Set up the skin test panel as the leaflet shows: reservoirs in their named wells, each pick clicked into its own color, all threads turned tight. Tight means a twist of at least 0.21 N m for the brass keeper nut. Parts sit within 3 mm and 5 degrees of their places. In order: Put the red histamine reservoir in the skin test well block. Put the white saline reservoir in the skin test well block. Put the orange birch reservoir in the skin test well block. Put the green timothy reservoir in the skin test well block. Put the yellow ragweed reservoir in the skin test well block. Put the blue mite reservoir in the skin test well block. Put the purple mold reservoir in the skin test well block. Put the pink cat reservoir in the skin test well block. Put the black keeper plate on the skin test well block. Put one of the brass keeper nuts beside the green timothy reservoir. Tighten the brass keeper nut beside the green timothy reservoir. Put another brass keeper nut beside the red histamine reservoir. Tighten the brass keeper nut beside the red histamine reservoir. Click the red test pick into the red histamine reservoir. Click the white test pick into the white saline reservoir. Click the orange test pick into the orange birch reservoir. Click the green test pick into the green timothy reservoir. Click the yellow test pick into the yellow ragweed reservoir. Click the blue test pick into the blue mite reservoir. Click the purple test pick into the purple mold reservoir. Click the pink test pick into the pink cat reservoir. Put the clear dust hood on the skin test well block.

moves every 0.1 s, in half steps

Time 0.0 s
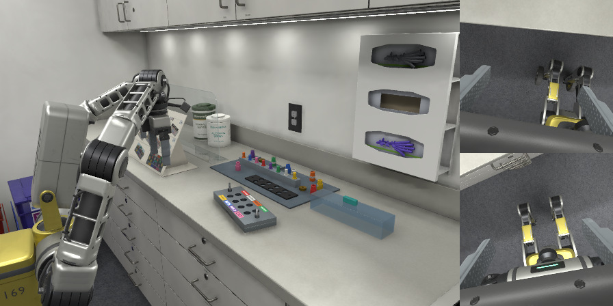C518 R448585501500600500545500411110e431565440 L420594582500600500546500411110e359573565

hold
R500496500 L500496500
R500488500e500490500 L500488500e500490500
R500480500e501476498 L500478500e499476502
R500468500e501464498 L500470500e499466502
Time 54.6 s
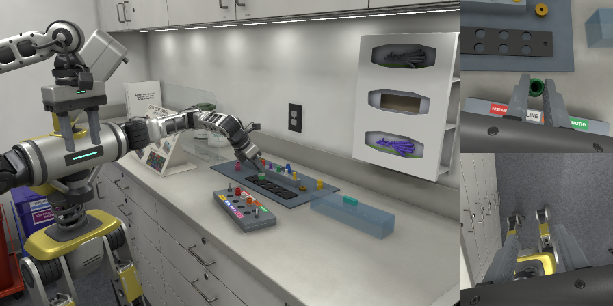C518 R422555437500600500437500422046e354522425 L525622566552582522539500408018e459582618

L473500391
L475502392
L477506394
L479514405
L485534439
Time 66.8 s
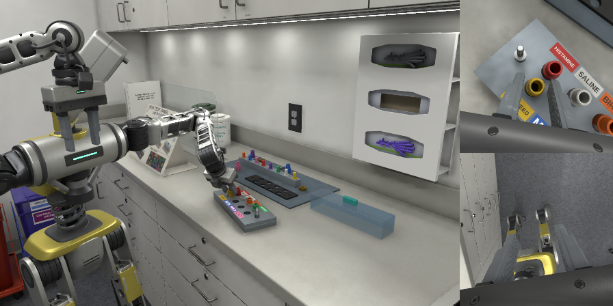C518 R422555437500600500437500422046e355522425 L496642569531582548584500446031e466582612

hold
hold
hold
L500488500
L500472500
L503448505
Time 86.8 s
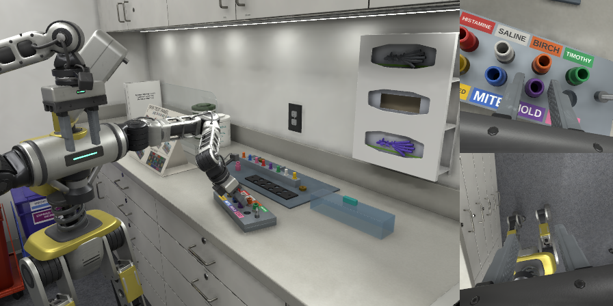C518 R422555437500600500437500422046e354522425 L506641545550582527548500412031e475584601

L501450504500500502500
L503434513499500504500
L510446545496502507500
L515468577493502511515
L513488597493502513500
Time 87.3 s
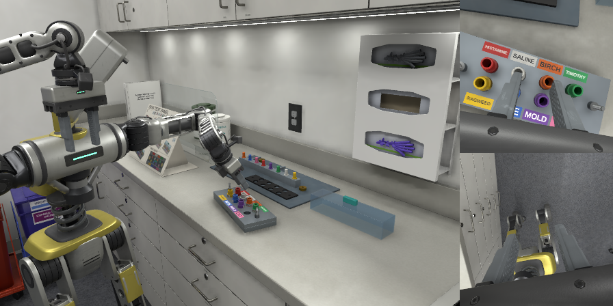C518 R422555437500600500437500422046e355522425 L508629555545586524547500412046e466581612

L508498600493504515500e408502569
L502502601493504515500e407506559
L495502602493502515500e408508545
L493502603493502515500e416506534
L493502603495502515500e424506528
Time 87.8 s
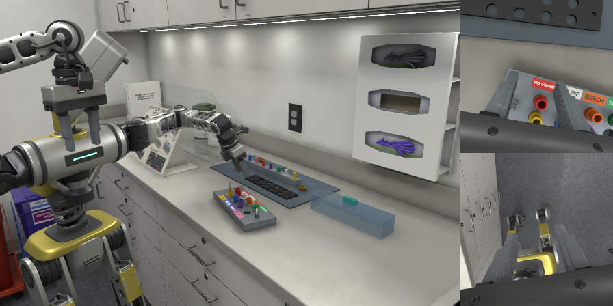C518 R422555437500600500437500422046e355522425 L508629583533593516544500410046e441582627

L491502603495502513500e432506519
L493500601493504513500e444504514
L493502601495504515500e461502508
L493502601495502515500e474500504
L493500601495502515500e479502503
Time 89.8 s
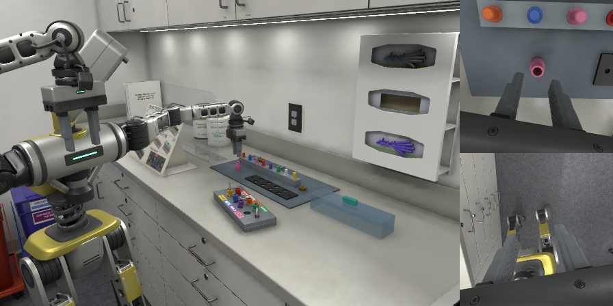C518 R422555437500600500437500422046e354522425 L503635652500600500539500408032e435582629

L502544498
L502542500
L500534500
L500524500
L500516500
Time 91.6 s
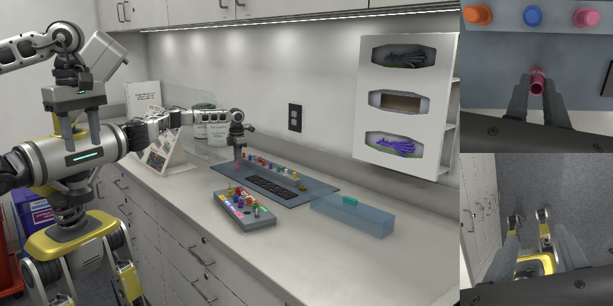C518 R422556437500600500437500422046e355523425 L503641652500600500538500408018e435584628

L498426498e498488502
L492414488
L486418472
L487448440
L492482410
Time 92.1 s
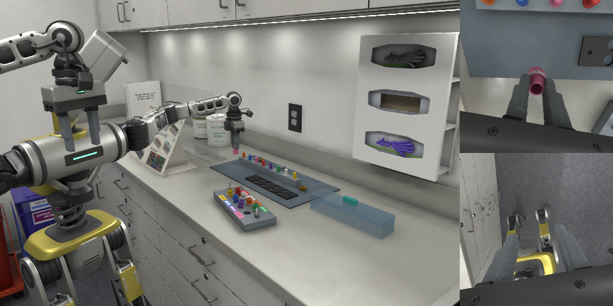C518 R422555437500600500437500422046e355522425 L501623642500600500539500408018e432580629

L501498396
L506502393
L508502391
L510502392e523508497
L510502392e530508493
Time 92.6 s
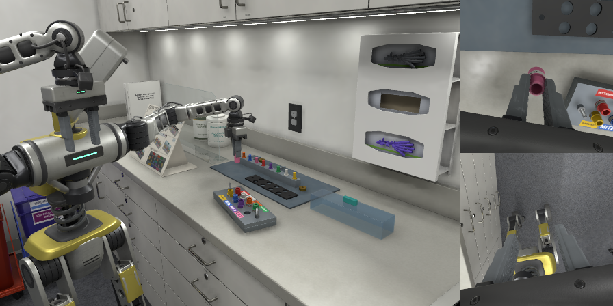C518 R422555437500600500437500422046e355522425 L503623616500600500539500408018e433581629

L508500393e537502490
L508500393e544500487
L510500394
L510500394
L510500394
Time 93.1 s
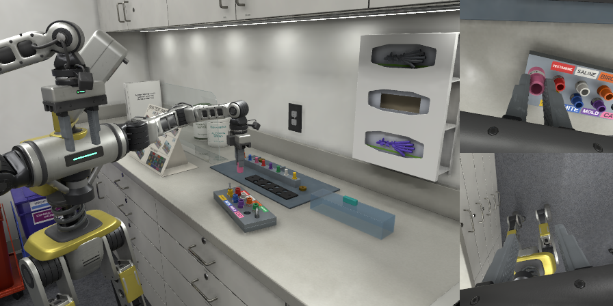C518 R422555437500600500437500422046e355522425 L505623584500600500539500408018e445581625

L510500394
L507500395
L507500395
L510500394
L510500394
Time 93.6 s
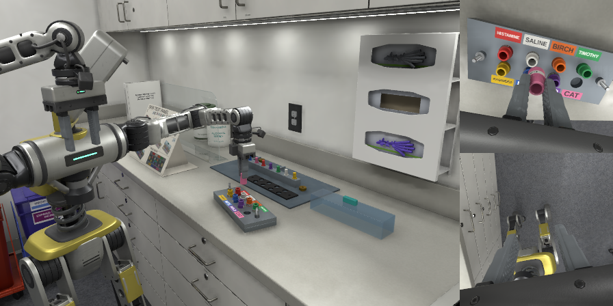C518 R422555437500600500437500422046e355522425 L508623554500600500539500408018e464580613

L509502395
L508510401
L507520413e548500441
L504536446e528502465
L501548478e511504488
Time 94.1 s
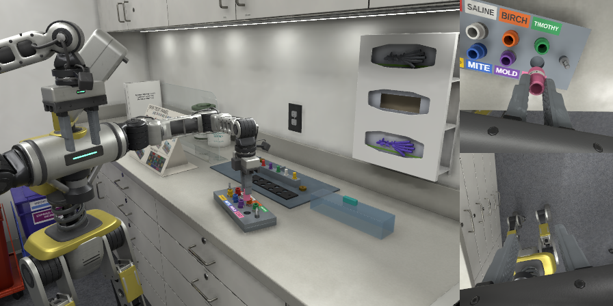C518 R422556437500600500437500422046e354522425 L509629533500600500539501408018e478581598

L501542496
L502524500
L500512500
hold
hold
hold
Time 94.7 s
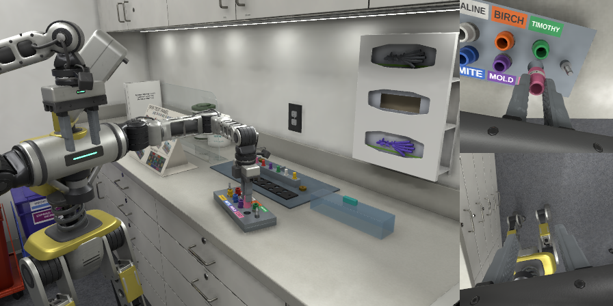C518 R422555437500600500437500422046e354522425 L509634533500600500539500408018e478582598

L500508502
L500518502
L500524502
L500526502
L500524502
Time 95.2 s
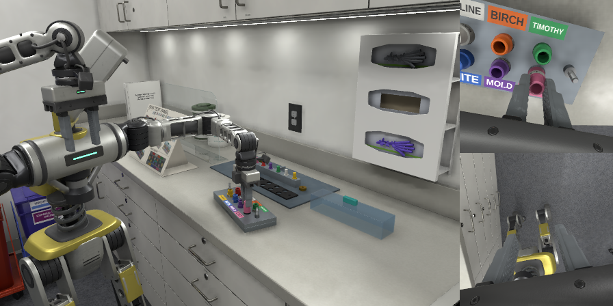C518 R422555437500600500437500422046e354522425 L509639533500600500539500408018e478583598

L500520500
L500518500
L500516500
hold
L500502500
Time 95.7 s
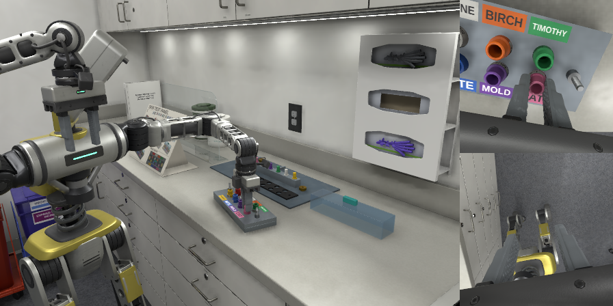C518 R422555437500600500437500422046e354522425 L509643533500600500539500408018e478584598

hold
hold
L500500500500500500513
hold
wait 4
L500488500
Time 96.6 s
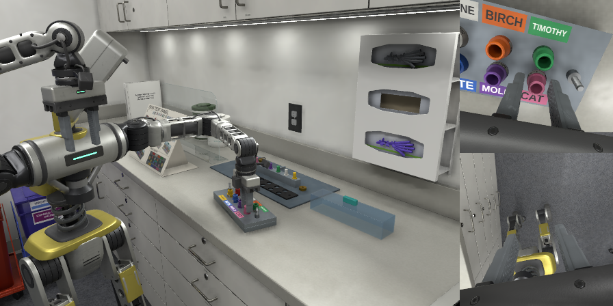C518 R422555437500600500437500422046e354522425 L509643533500600500539500408031e478584598

L500472500
L503448505500502500500
L506432512500508500500
L511444531500520500500
L519470551500530500500
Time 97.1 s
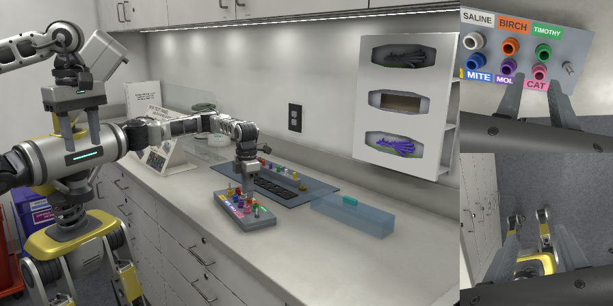C518 R422555437500600500437500422046e354522425 L511630537500600500531500405031e476582600

L523488563500536500500
L525496563502538500540
L525500561502536500540
L523502561500536500536
L523500563500538500500
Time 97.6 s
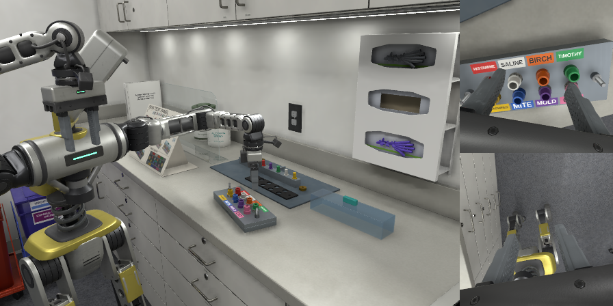C518 R422555437500600500437500422046e354522425 L517629553500600500498500400076e470581608

L523500563500538500500
L523500563500538500500
L525500561500536498500
L525500561500536498500
L523500563502538500500
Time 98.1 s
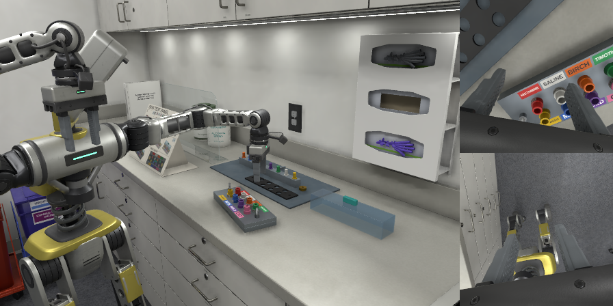C518 R422555437500600500437500422046e354522425 L523629569500600500467500406076e465580613

L523500563502538500500
L523500561500536500500
L523500561500536500500
L523500563500538498500
L523500561500536498500
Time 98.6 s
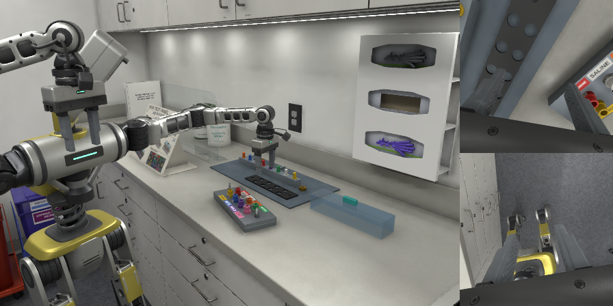C518 R422555437500600500437500422046e354522425 L530629588500600500433500426076e463580614

L522502556500534500500
L518504545502530500500
L514506536502522498500
L509510525500514498500
L505512513500508500500
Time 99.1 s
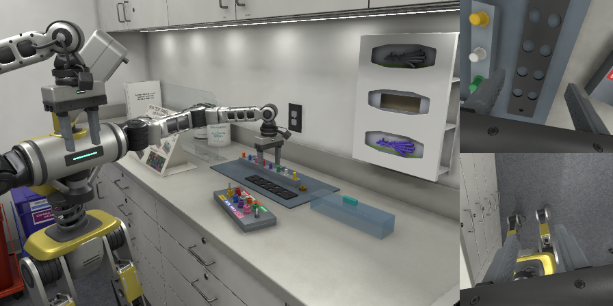C518 R422555437500600500437500422046e354522425 L534630599500600500417500444076e464580614

L503508507
hold
hold
hold
L500510500
L500524498
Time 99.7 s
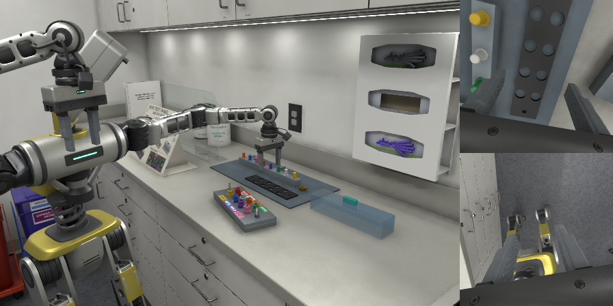C518 R422555437500600500437500422046e354522425 L535632600500600500417500445076e464580614

L498542498
L500558498
L500562500
L500556500
L500542500
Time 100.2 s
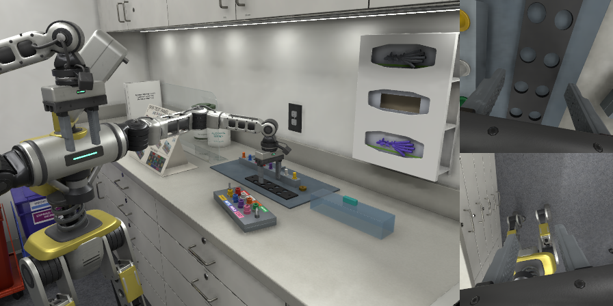C518 R422555437500600500437500422046e354522425 L535646600500600500417500445076e465581613

L500530500
L500522500
L500516500
L500508500
hold
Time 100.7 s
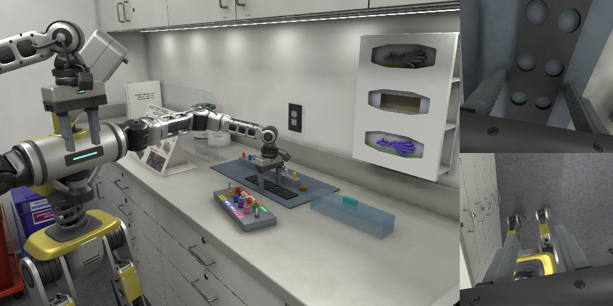C518 R422555437500600500437500422046e354522425 L535652600500600500417500445076e465582612

hold
L500500500500500500460
L500500500500500500460
L498500498500500500460
L500500498500500500490
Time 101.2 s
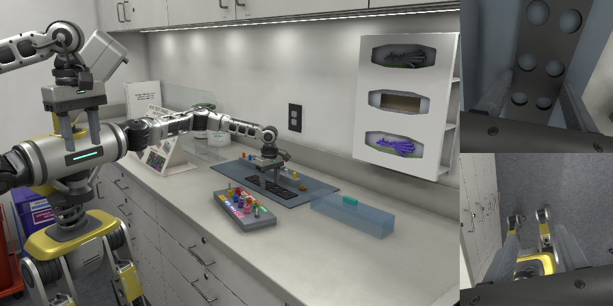C518 R422555437500600500437500422046e354522425 L535652600500600500417500445059e465582613

L500500500500500500490
L500500500500500500490
hold
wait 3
L500488500
L500472500
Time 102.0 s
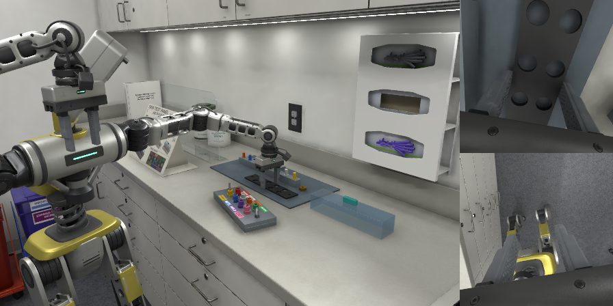C518 R422555437500600500437500422046e354522425 L535651600500600500417500445059e465581613

L500446500
L498426498
L491416486500502500500
L479422466500504500500
L464450441500506500500
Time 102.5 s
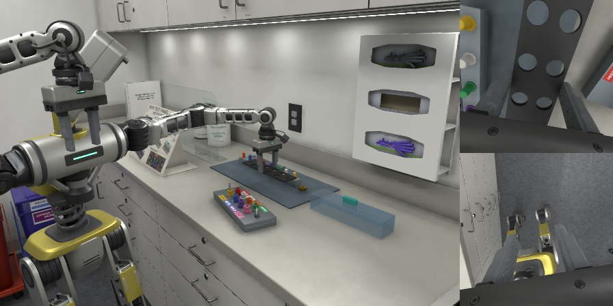C518 R422555437500600500437500422046e354522425 L532631594501600500416501446059e462580615

L453478420500510502500
L446494412500510502500
L445500410500510502500
L445500408498510500500
L445500408498510500500
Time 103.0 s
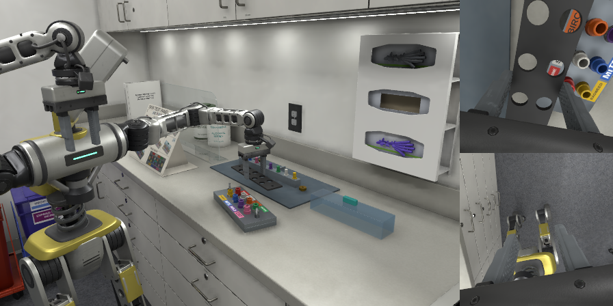C518 R422555437500600500437500422046e355522425 L517629570501600500411501455059e461579616

L446502412500510502500
L451504417500510502500
L460510433500508502500
L470518450498506502500
L484522472
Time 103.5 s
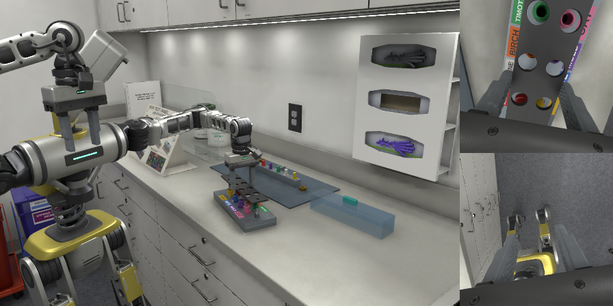C518 R422555437500600500437500422046e354522425 L506632552500600500408500461059e465580612

L494520490500502500500
hold
L500502500
hold
hold
L500508500
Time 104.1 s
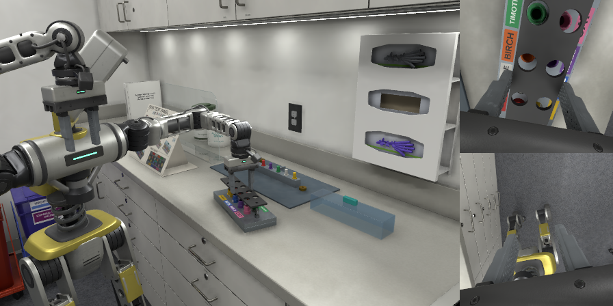C518 R422555437500600500437500422046e354522425 L506634552500600500408500462059e466581612

L500514500
L500516500
L500514500
L500514500
L500514500
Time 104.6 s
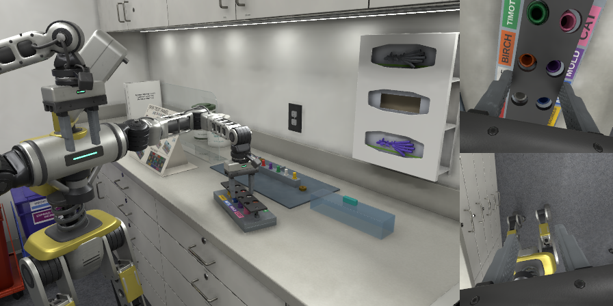C518 R422555437500600500437500422046e354522425 L506639552500600500408500462059e466581612

L500516500
L500520500
L500520500
L500514500
L500506500
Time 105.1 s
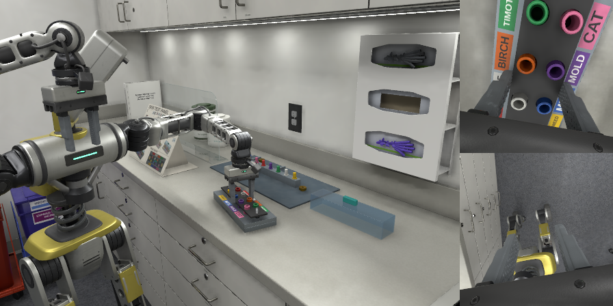C518 R422555437500600500437500422046e354522425 L506643552500600500408500462059e466581612

L500502500
hold
hold
L500502500500500500515
hold
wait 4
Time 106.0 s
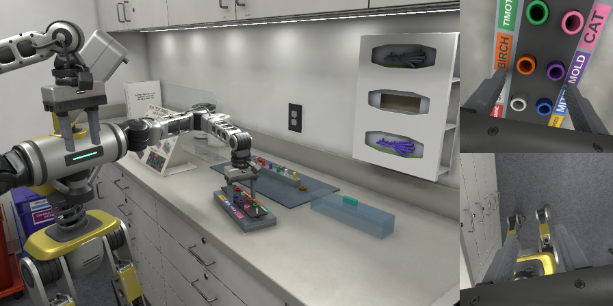C518 R422555437500600500437500422046e354522425 L506644552500600500408500462074e466581612

L500488500
L502470500
L505446503498500500500
L516432512496496499500
L544446533491488496500
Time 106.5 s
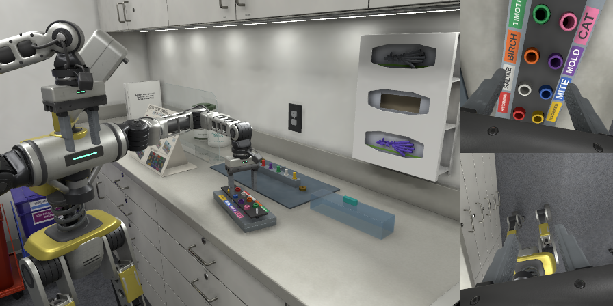C518 R422555437500600500437500422046e354522425 L507633553501600499408500461074e465580612

L570470553487480493500
L582488564485476493500
L588496565486476491472
L588500565486476489500
L588500565486476489500
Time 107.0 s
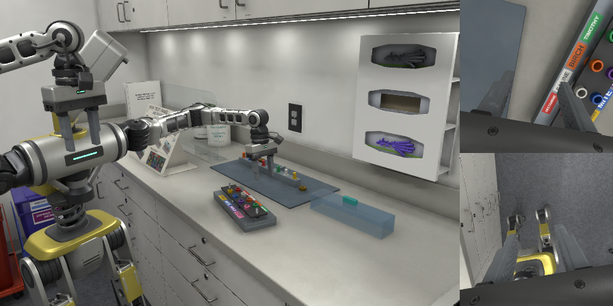C518 R422555437500600500437500422046e354522425 L529629569510599486418500442046e463579615

L588500565486476489500
L588500565487476487500
L586500563489476487500
L583500560491476488500
L570506551492480488500
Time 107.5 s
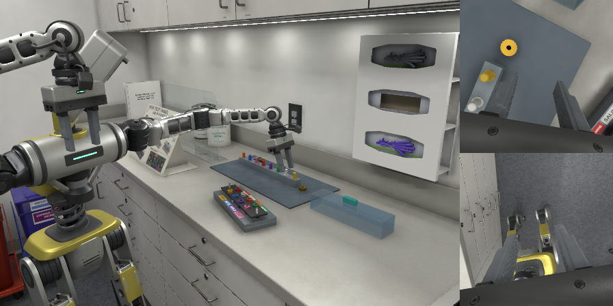C518 R422555437500600500437500422046e354522425 L550628585522595478432499427046e468581610

L555512539494486490500
L534514524497492493500
L516514510499496496500e505498497
L506510501e499496504
L502504500500498498500e497498503
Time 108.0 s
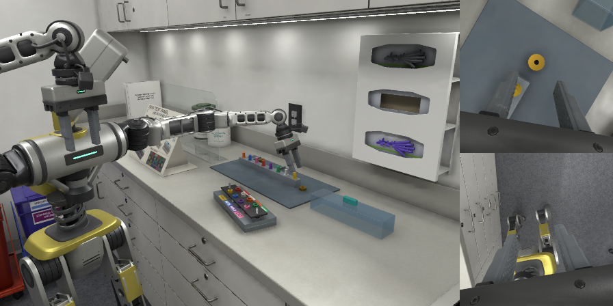C518 R422555437500600500437500422046e354522425 L560631593530593477439500421046e472582606

Le499500504
hold
hold
L505512495500500500496
L510526490
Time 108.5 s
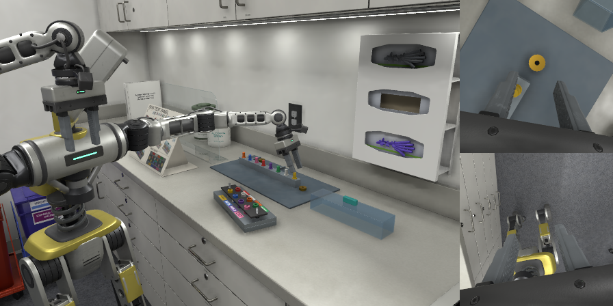C518 R422555437500600500437500422046e354522425 L561633592531592477439500420043e472583606

L516548485
L520564482
L520562484
L517550487
L512534492
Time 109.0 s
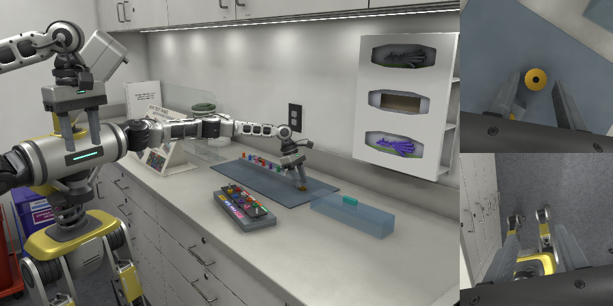C518 R422555437500600500437500422046e354522425 L566647588530592477439500420042e477587598

L508522494
L503512497
hold
hold
L500498500500500500460
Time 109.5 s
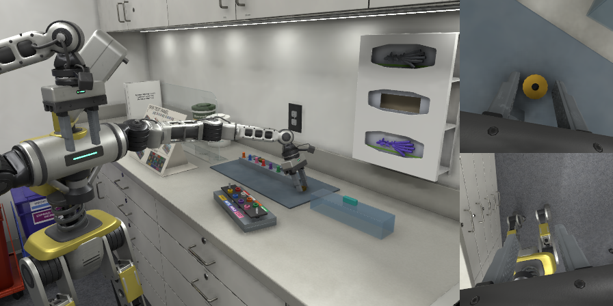C518 R422555437500600500437500422046e354522425 L567650588531592477439500420042e478589596

L500500500500500500460
L500500500500500500460
hold
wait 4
L502488500
L502470500
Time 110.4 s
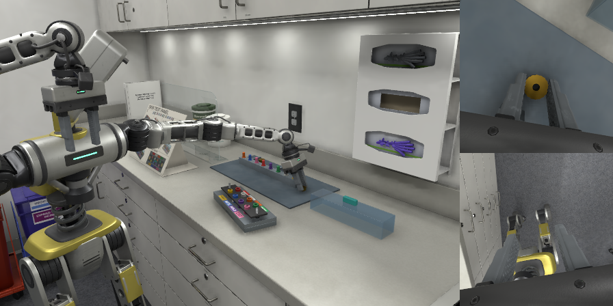C518 R422555437500600500437500422046e354522425 L567649588531592477439500420027e479589596

L500440500
L497418497
L486414482500492500500
L472426461500482500500
L456454441500472500500
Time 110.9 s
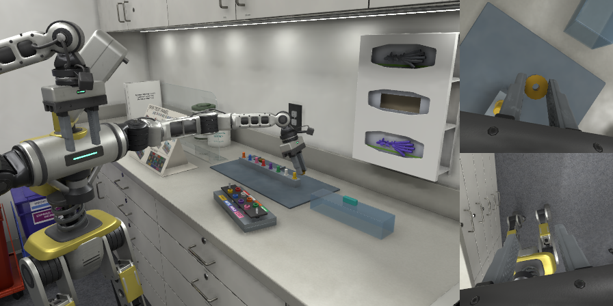C518 R422555437500600500437500422046e354522425 L564630583532592480445501417027e474583603

L445482426500464502500
L439496418498462502500
L437500418498462502500
L437502418500462502500
L439502418500462500500
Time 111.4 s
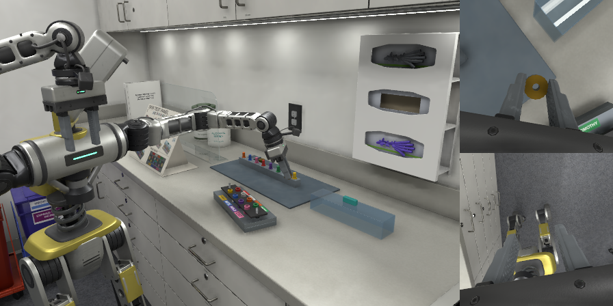C518 R422555437500600500437500422046e355522425 L547628562537592492477501403027e469581609

L439500418498462500500
L438500420498460502500e526502475
Re498498498 L438502420500460502500e533500462
L439500418500462500500e539502455
L438500420500462500500
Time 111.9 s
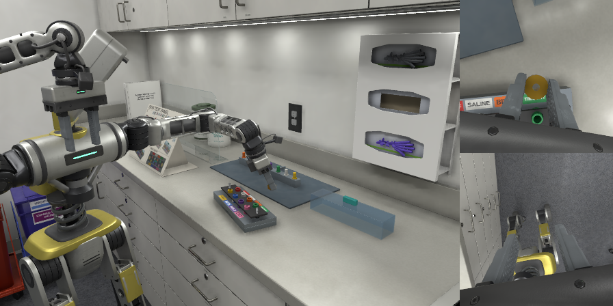C518 R422555437500600500437500422046e354522424 L530628540538592506513501401027e476582601

L441500425500464502500
L451506438498470502500
L462514452500476500500
L476518472500486500500
L489518487500494500500
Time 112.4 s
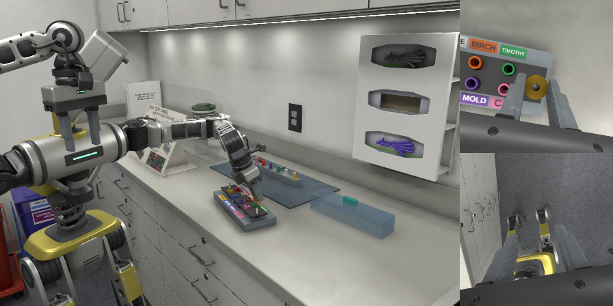C518 R422555437500600500437500422046e355522425 L518630525535592515537501407027e484584588

L497512497
hold
hold
hold
L502508500
L502516500
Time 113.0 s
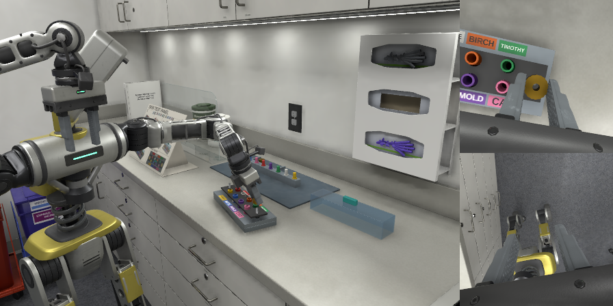C518 R422555437500600500437500422046e355522425 L518632525535592515538500408027e484585587

L502518502
L500518502
L500518500
L500516498
L500516500
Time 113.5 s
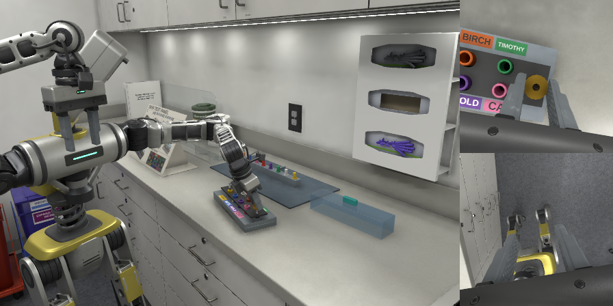C518 R422555437500600500437500422046e355522425 L518637525535592515538500408027e484587587

L500514500
hold
hold
hold
L500502500500500502511
hold
